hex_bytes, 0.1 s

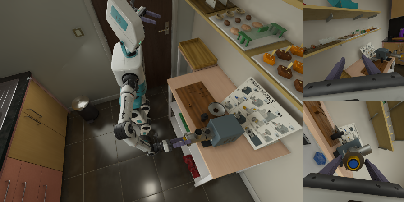R 146 967 337, 97 -4 22, 9 -84 -53, 94. L -15 552 1138, 89 17 -42, -43 6 -90, 69. Base. Camera 1075, -8 82 57, 100 10 0

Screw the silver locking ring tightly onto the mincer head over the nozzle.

80080080080280156E430800800800800800800767800800800
